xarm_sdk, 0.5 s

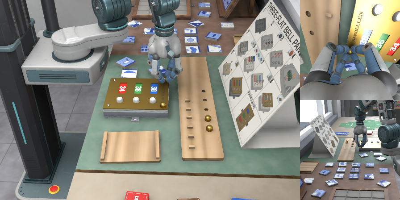R 413 -168 54, 0 0 -100, -85 52 0, 13, tips 0 -16 156, 16 0 157, 0 16 156, -16 0 157. Base. Camera 457 -1209 725, -7 80 -59, 100 7 -3
arm.set_servo_cartesian([413.5, -168.3, 54.5, -180.0, 0.2, -121.4])
arm.set_gripper_position(67)
arm.move_thumb(0.0, -15.9, 156.1)
arm.move_index(15.8, 0.0, 156.6)
arm.move_middle(0.0, 15.7, 156.5)
arm.move_ring(-16.0, 0.0, 157.2)
base.move(0.0, 0.0, 0.0)

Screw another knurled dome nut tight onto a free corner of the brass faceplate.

arm.set_servo_cartesian([413.5, -168.4, 56.5, -180.0, 0.2, -103.0])
arm.set_gripper_position(102)
arm.move_thumb(0.0, -19.3, 156.7)
arm.move_index(18.9, 0.0, 156.7)
arm.move_middle(0.0, 19.0, 156.7)
arm.move_ring(-19.4, 0.0, 157.5)
